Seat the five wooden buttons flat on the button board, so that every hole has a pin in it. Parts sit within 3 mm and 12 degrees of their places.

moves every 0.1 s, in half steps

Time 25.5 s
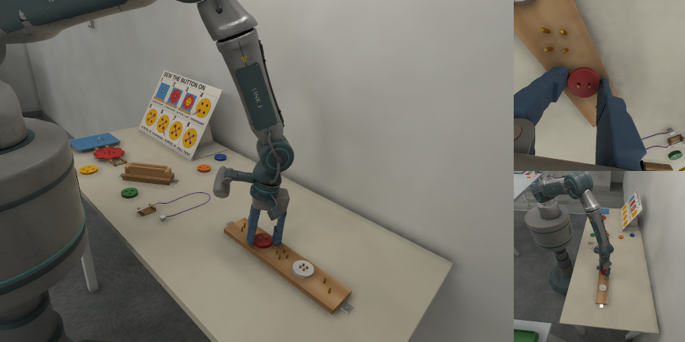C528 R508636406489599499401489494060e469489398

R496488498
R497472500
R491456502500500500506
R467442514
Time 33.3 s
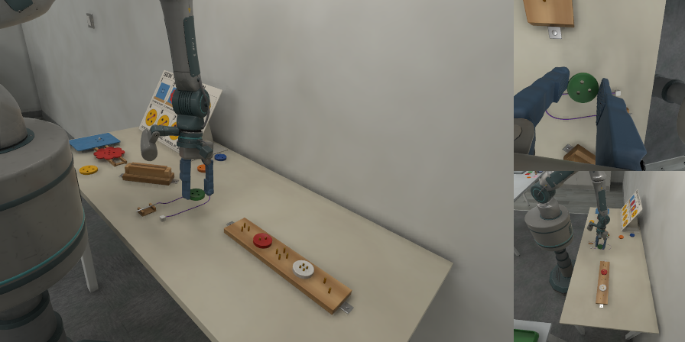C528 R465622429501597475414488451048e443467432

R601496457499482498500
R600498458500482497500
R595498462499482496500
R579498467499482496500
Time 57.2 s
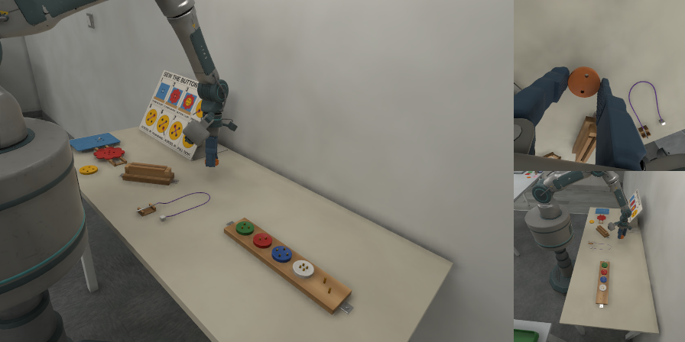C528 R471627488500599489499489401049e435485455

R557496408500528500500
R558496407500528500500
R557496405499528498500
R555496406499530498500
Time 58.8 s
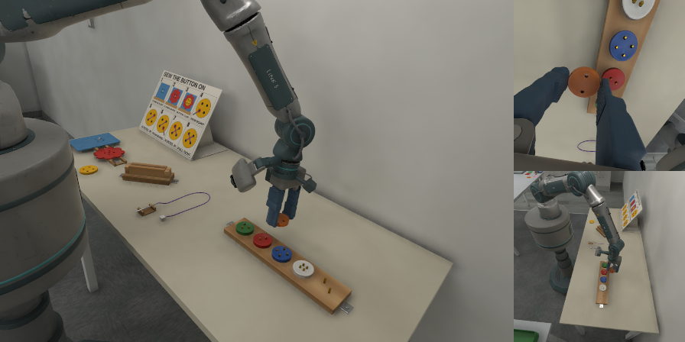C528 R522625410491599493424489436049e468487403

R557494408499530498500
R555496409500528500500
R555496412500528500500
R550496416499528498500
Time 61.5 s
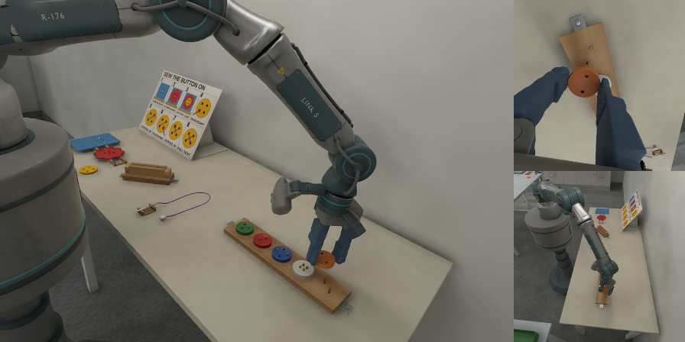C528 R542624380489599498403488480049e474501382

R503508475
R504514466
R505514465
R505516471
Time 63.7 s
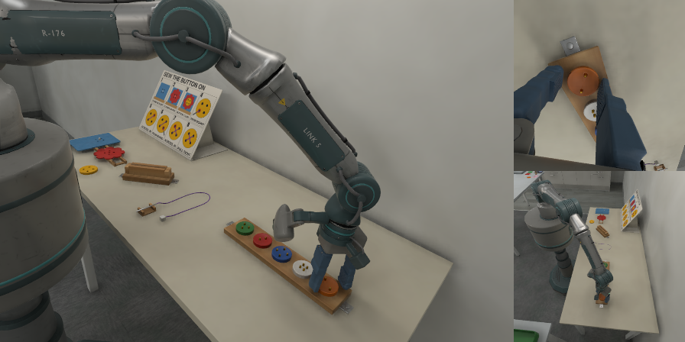C528 R544634371489599498403488480057e476512376

R496460501
R491434502
R486412501
R480398501
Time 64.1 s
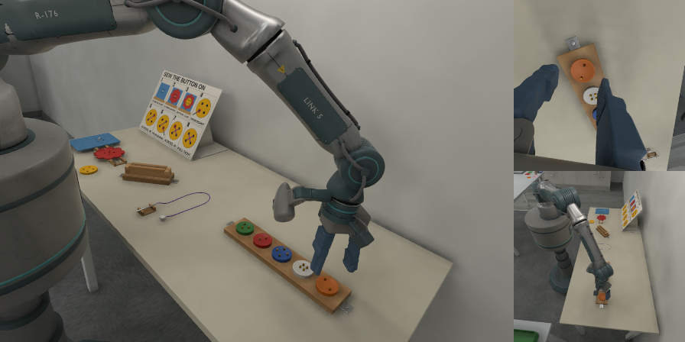C528 R542620372489599498403489480063e474500377

R473400501
R474414500
R477432500
R484454500
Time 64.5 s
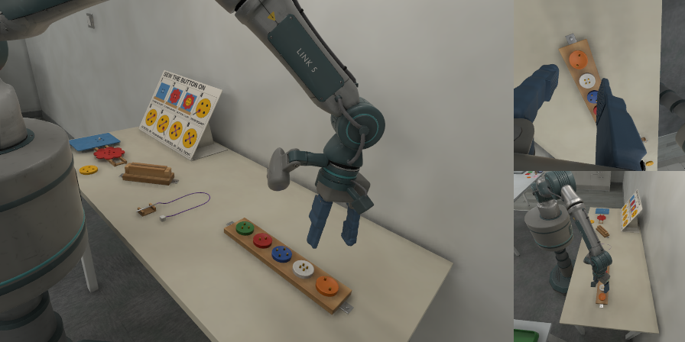C528 R538603372489599498403489480063e468483377

R488470502
R493484501
R494490499
hold
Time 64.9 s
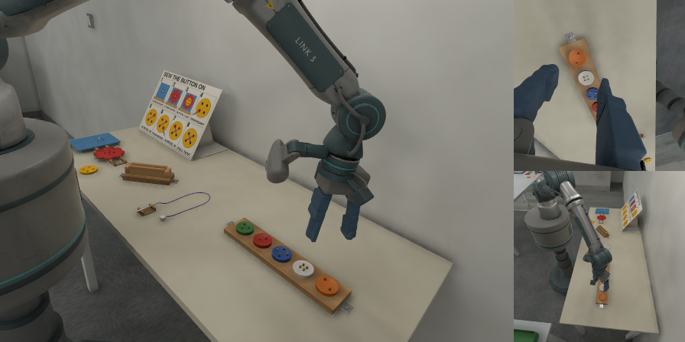C528 R537601372489599498403488480063e467480377

hold
hold
hold
hold
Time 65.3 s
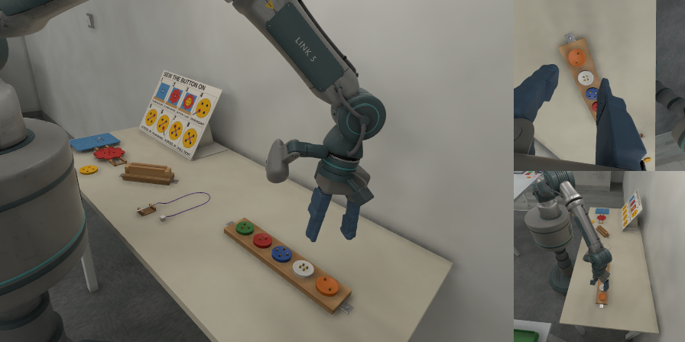C528 R537601372489599498403488480063e467480377

hold
hold
hold
hold
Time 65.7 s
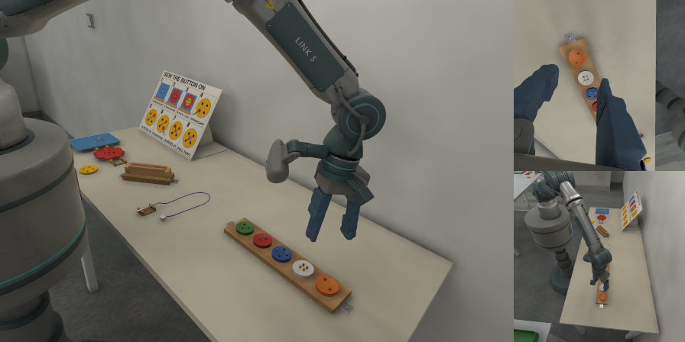C528 R537601372489599498403488480063e467480377

done
